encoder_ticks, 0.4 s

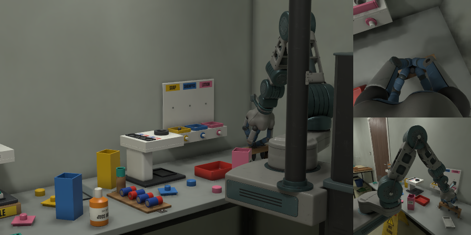R joints 76 -45 22 126 -4 -2 129, 503 -380 89, 51 -24 -83, -83 -40 -40, 14, tips 0 -9 159, 11 0 159, 0 24 158, -21 0 158. Torso joints 567. Base. Camera -803 1274 528, 71 -68 -16, -69 -72 -1
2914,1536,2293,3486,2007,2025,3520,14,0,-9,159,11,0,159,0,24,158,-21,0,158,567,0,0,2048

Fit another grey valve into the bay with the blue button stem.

2912,1539,2262,3485,2006,2058,3521,0,0,-5,156,4,0,155,0,20,156,-17,0,155,567,0,0,2048
